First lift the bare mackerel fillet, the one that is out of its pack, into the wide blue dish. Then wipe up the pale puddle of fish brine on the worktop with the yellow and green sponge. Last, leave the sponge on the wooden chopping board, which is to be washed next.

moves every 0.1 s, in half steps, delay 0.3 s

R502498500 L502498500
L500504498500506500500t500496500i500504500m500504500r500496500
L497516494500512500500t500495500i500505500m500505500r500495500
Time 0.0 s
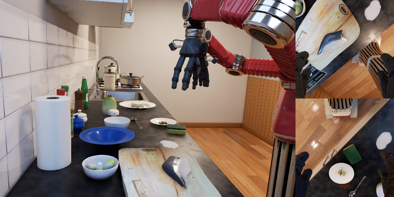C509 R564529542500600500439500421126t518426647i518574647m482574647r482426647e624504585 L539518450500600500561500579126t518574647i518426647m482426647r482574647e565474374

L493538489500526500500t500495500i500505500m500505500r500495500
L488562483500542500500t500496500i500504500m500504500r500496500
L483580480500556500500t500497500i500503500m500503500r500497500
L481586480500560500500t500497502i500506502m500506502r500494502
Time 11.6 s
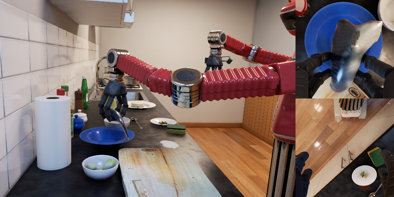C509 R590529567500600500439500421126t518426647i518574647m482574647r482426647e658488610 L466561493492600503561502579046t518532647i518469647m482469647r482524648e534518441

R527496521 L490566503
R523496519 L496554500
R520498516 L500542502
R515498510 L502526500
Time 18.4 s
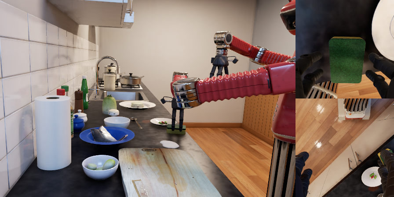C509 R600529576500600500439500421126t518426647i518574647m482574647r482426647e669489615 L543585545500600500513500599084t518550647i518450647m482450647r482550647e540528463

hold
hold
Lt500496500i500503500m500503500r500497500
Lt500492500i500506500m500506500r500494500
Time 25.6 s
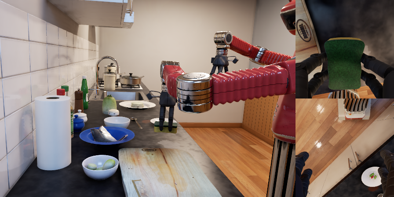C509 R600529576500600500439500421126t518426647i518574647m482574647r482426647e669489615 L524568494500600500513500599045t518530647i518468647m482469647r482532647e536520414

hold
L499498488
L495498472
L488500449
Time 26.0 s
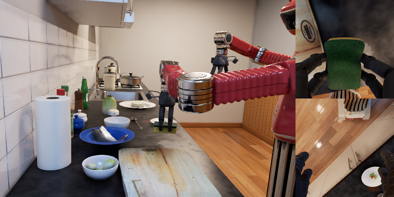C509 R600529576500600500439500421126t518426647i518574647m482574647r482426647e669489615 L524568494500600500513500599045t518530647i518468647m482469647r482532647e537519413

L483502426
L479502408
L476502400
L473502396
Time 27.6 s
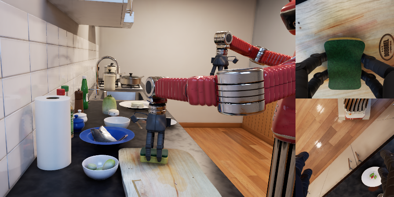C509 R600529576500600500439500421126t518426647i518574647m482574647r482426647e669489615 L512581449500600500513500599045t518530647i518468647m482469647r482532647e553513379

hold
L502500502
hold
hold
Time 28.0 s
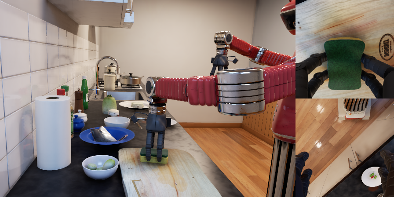C509 R600529576500600500439500421126t518426647i518574647m482574647r482426647e669489615 L512581449500600500513500599045t518530647i518468647m482469647r482532647e553513379

hold
Lt500498500i500503500m500503500r500497499
Lt500507501i500495501m500494501r500505500
Lt500516500i500486500m500485500r500514500
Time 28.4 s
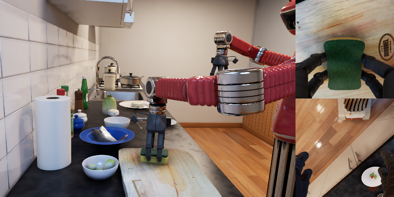C509 R600529576500600500439500421126t518426647i518574647m482574647r482426647e669489615 L512581450500600500513500599046t518530647i518468647m482469647r482532647e553513379

Lt500517499i500484499m500484499r500516499
Lt500513499i500486499m500486499r500514499
Lt500506499i500493499m500493499r500507499
Lt500501500i500498500r500502500
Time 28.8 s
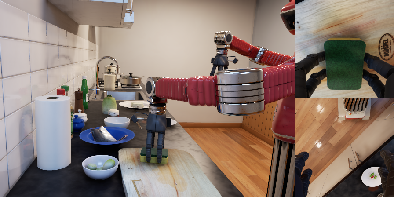C509 R600529576500600500439500421126t518426647i518574647m482574647r482426647e669489615 L512581450500600500513500599077t518547647i518454647m482454647r482546647e553513379

hold
hold
hold
L500484498t500503500i500497500m500497500r500503500
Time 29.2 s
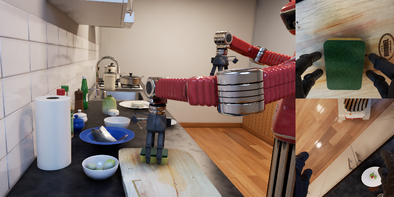C509 R600529576500600500439500421126t518426647i518574647m482574647r482426647e669489615 L512581450500600500513500599084t518550647i518450647m482450646r482550647e553513379

L502466498t500507500i500494500m500494500r500506500
L502438500t500510500i500491500m500491500r500509500
L506416499t500510500i500489500m500490500r500511500
L520400498t500511500i500489500m500489500r500511500
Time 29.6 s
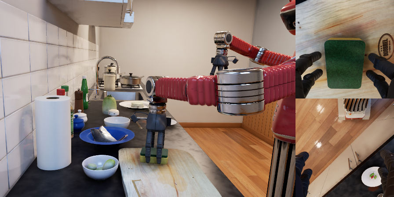C509 R600529576500600500439500421126t518426647i518574647m482574647r482426647e669489615 L512577450500600500513500599093t518555647i518446647m482445647r482554647e553512379

L535396494t500510500i500489500m500489500r500511500
L547406492t500508501i500489500m500489500r500511500
L551418492t500505500
L541440493t500504500
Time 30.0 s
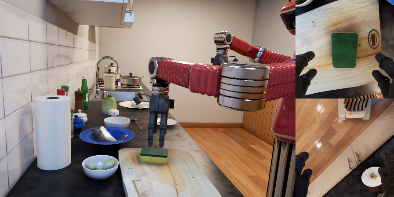C509 R600529576500600500439500421126t518426647i518574647m482574647r482426647e669489615 L517557449499600500513500599122t518569647i518431647m482431647r482569647e555508377

L526462497
L514482498i500501500
hold
hold
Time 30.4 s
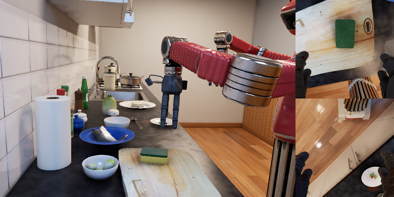C509 R600529576500600500439500421126t518426647i518574647m482574647r482426647e669489615 L524547448499600500513500599126t518574647i518425647m482426647r482574647e557506375

hold
hold
hold
hold
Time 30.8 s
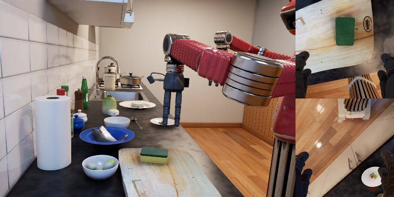C509 R600529576500600500439500421126t518426647i518574647m482574647r482426647e669489615 L525547448500600500513500599126t518575647i518426647m482426647r482574647e557506375

hold
hold
hold
hold
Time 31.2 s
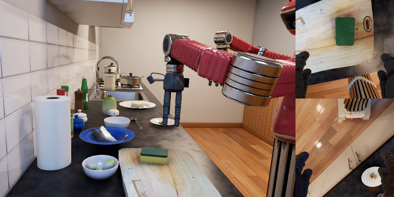C509 R600529576500600500439500421126t518426647i518574647m482574647r482426647e669489615 L525547448500600500513500599126t518575647i518426647m482426647r482574647e557506375

hold
hold
hold
hold
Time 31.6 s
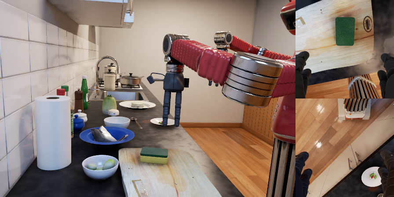C509 R600529576500600500439500421126t518426647i518574647m482574647r482426647e669489615 L525547448500600500513500599126t518575647i518426647m482426647r482574647e557506375

hold
hold
hold
hold
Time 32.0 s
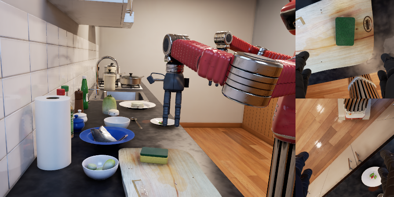C509 R600529576500600500439500421126t518426647i518574647m482574647r482426647e669489615 L525547448500600500513500599126t518575647i518426647m482426647r482574647e557506375

done
